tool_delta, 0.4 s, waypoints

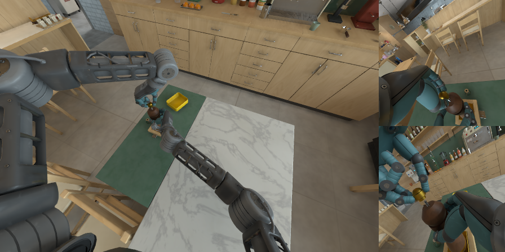R -180 546 389, -77 46 43, 49 1 87, 46, tips 15 16 124, 21 77 125, 4 77 126, -13 73 121. L -183 446 388, 1 100 1, 99 -1 11, 18, tips 15 -30 124, 24 -62 125, 6 -63 125, -11 -43 56. Base. Head 25 59. Camera 677, 0 86 51, 100 0 0

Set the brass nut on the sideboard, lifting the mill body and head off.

R501500500501500500486t502517497i500490499m500496499r500497499 L538467437500500501484t501486496i499507498m500507497r500500500 B500500499
